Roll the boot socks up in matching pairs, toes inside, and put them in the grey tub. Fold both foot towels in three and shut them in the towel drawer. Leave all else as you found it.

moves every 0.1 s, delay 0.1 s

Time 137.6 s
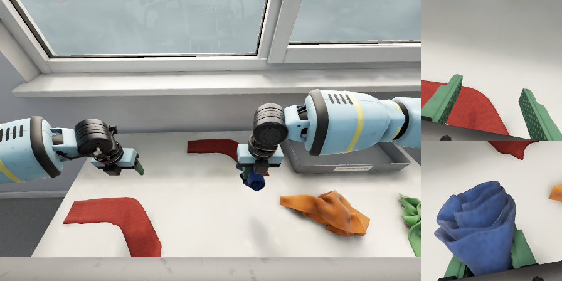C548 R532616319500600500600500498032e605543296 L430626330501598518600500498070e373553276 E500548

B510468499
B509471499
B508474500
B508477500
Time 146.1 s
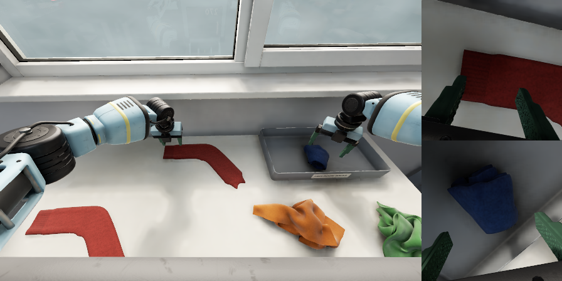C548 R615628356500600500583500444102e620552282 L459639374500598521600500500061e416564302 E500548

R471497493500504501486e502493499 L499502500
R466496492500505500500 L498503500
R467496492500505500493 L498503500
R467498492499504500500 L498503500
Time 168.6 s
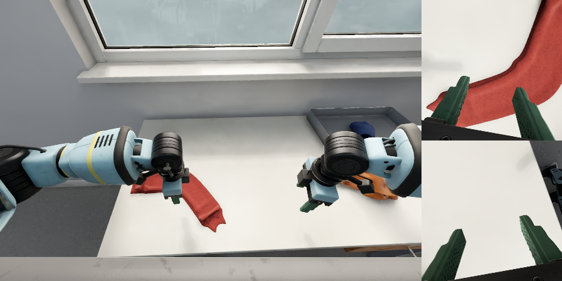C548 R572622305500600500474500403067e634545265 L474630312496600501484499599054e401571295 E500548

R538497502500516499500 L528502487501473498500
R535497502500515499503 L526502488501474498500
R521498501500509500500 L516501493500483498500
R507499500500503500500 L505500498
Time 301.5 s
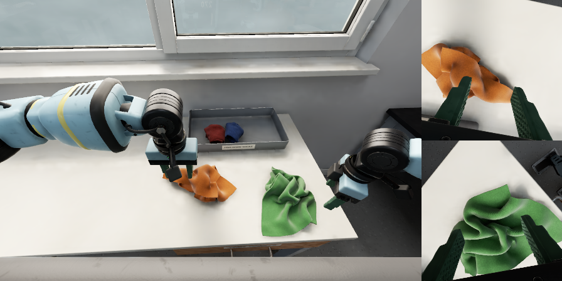C548 R589621305500600500450500414070e638545250 L478603313500600500400500502050e400547299 E500548

B483532499
B484529499
B487524499
B490518499
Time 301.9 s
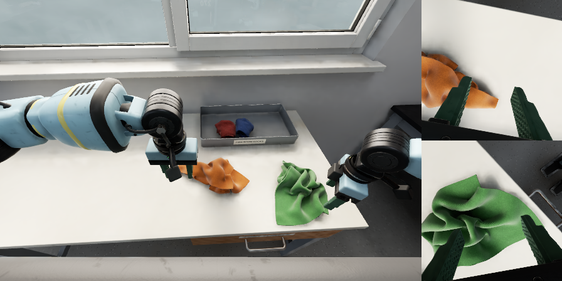C548 R590621305501600500450500414070e640545251 L478603313500600500400500502050e401547300 E500548

B494511499
hold
hold
hold
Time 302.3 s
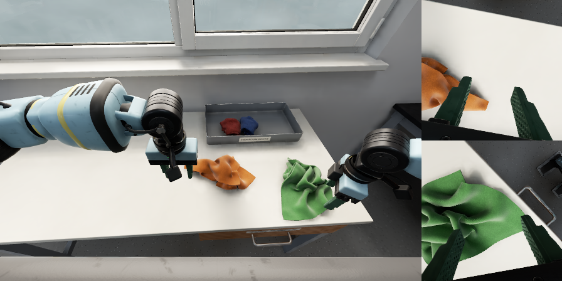C548 R590621305501600500450500414070e641545252 L478603313500600500400500502050e403547301 E500548

hold
hold
R486499500505495498495 L496505509500502500500
R474498501509490497490 L494509519500505500500
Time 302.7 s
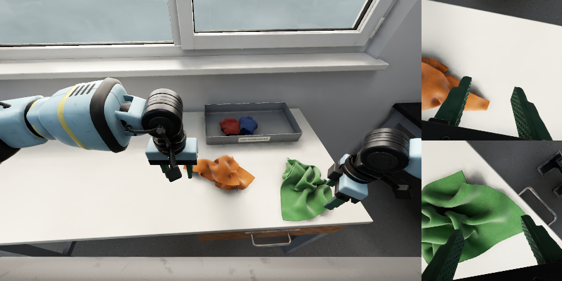C548 R589621305500600500450500414070e640545251 L478603313500600500400500502050e402547300 E500548

R468498502511489497500 L492511523500506500500
R468497502511489497495 L492511523500506500500
R468497501511489496500 L492511522500505500500
R468497501511489496495 L493511522500505500500
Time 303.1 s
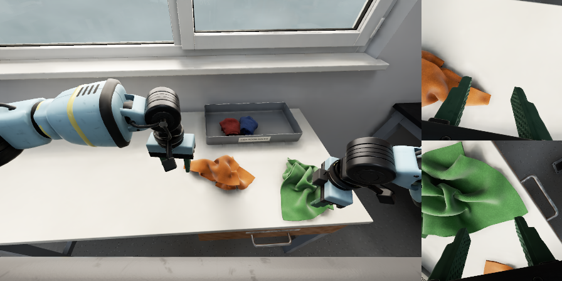C548 R575620306505598518466518408055e637546260 L475608323500600499401500511050e402550300 E500548

R468498501511489497500e484501526 L493511523501506500500
R467499502511489497500 L493511523501506500500
R463505505513491497500 L492511523500506500500
R459513507515493498497 L492511522500506500500
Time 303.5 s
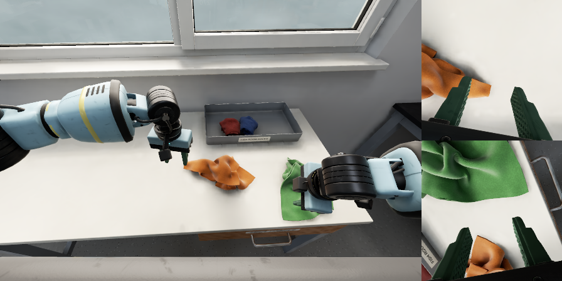C548 R561619307507593535483536408050e628549273 L472612333500600500402500519050e403552300 E500548

R457517509516494499500 L493511522500505500500
R457517509516494499500 L493511523501505500500
R458516509516494499500e457527530 L493511523501506500500
R457515509516494499497e455527526 L492511522500506500500
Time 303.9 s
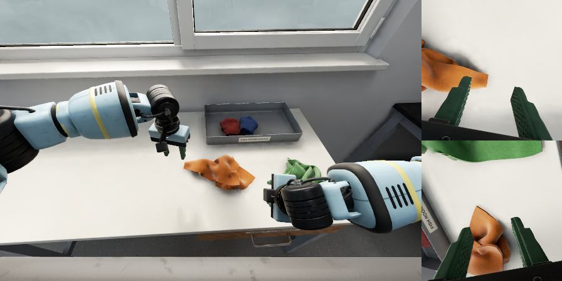C548 R545626311505584554491554416047e616558285 L469617342500600500403500526050e405554301 E500548

R457516508516494499500e453529520 L492511522500505500500
R460515507515495499500e455527515 L493510521501505500500
R475509504510497500500 L496506513
hold
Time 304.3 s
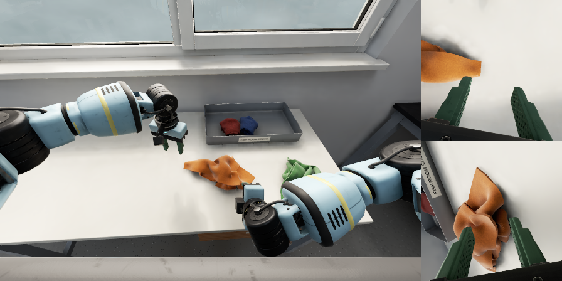C548 R525633315501568573499573432044e594571295 L466622352500600500406500535050e409556302 E500548

R500499500
hold
hold
R500500501
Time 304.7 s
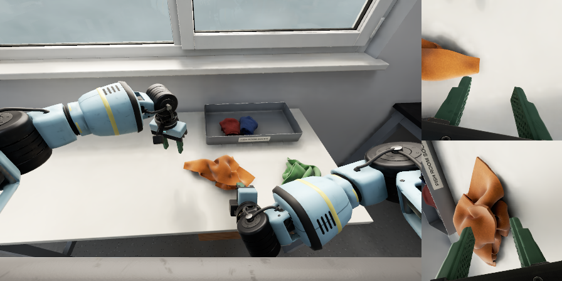C548 R524633315500567575499575433044e594571295 L466622352500600500406500535050e408556302 E500548

R501500501
R502500502 L500500500
hold
hold
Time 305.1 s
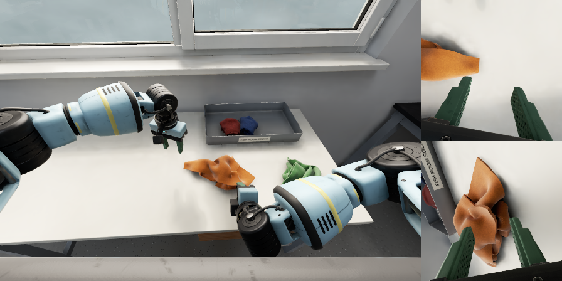C548 R525633315500567574499574433044e594571295 L466622352500600500406500535050e408556302 E500548

hold
R499502502501500500500 L500501498502507501500
R499504503503500500497 L501502496504513503500
R499505503504500500500 L501503495505515504500
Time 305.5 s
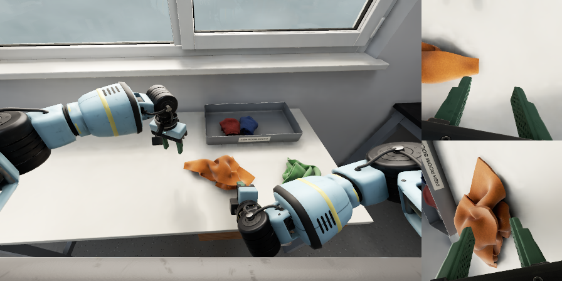C548 R525633316501565576499576435044e594571294 L466622352498600503410497543050e408555302 E500548

R500505503504500500496 L501503494505515504500
R500505503503500500500 L500503494505515504500
R499504503503500500500 L500503495505515505497
R499504504504500500500 L500503495505516505500
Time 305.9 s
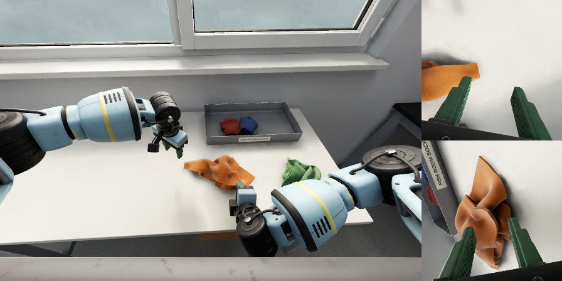C548 R525635318501561579499579439040e593573294 L466623349493599512423487562047e406555301 E500548

R499504504504500500497 L501503495505516504500
R499505503503500500500 L501503495505515504500e497495499
R499504503503500500500 L502503495505515504500
R500504503504500500500 L502503494505515504500
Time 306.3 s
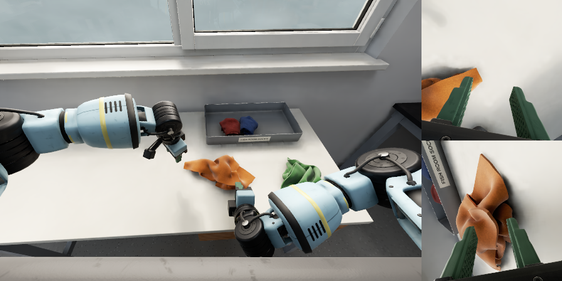C548 R524637319501557582499582443037e592575294 L466625347491597521438478575047e405554301 E500548

R500505503504500500500 L501503494504515504500
R499504504503500500500 L501502495505515504500
R499503505502500500500 L501503495505515504497
R499503505 L502503495505515504500
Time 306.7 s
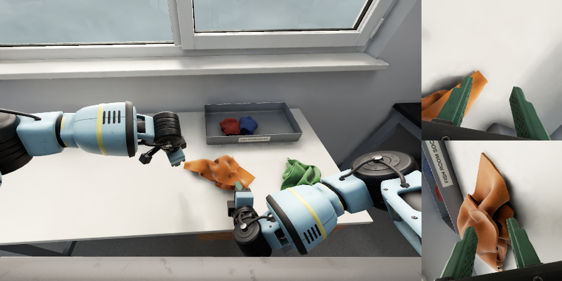C548 R524639321501553585500585447037e590577294 L467626345491594532461467586044e403553300 E500548

R500502505501500500497 L502502495505515504500
R500502505 L502503495505515504500
R500502505501500500500 L502503495505515504500
R499502505501500500500 L503506497507515501500
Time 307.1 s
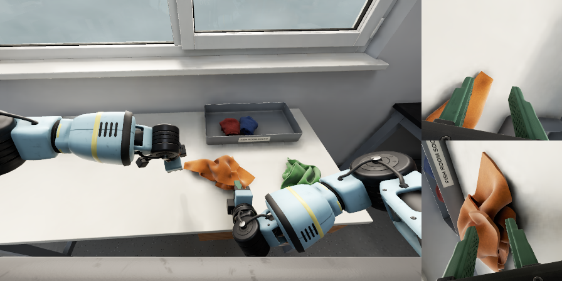C548 R524640323501552586500586448034e590577294 L468627342493591541483459590044e401553300 E500548

R499502505501500500500e497498502 L505509500509515499497
R500502506501500500500 L505511500509515498497
R500501506501500500500 L506510500509515497500
R500501505 L506510500509515497500e489507493
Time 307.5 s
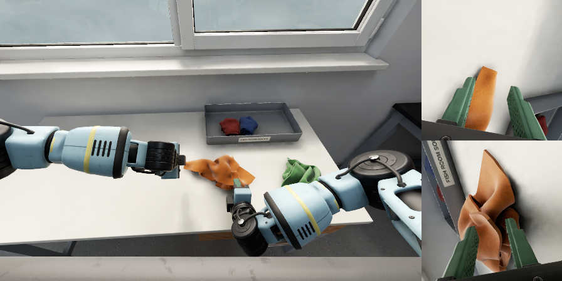C548 R524641326501550586500586450034e589577294 L470631343506585553502447585041e397556297 E500548

R500501505 L507510500510516497500e490507493
R500501505 L506510500510516497500
R500501504 L506510499509515497497
R500501503 L504507499507511498500
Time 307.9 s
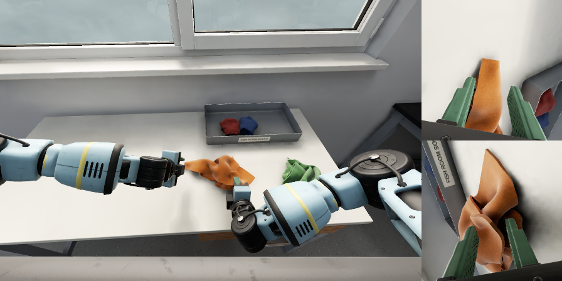C548 R524642328501550586500586450034e589577294 L473636342523576561518435574038e393560294 E500548

R500500502 L503505500505507499500
L506504499503506499500e496510495
R500500501 L512503497502507498500e492531484
R500500502 L509503498503506498500e486552469
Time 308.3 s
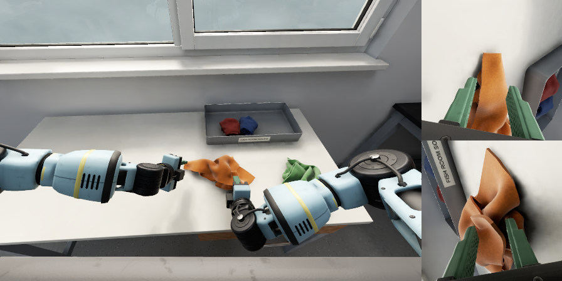C548 R524642328501550586500586450034e589577294 L476637342531572562525431568038e390567290 E500548

R500500502500500500497 L498504500504505499500e486558459
R500501502 L498504500504506499500e493558456
R500500502 L498504501505506499500e500553456
R500501502 L498506500505506499500e502538465
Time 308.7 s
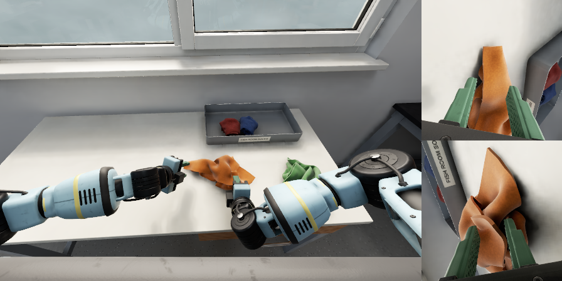C548 R524642329501550586500586450031e589576294 L476639342538568563529427562038e387591272 E500548

R500500502 L500505500505506499500e501520478
R500500503 L504505500506509498500e499509487
R500501503 L506508499508512498500e496504490
R500501503 L504507498507510498500e496501494
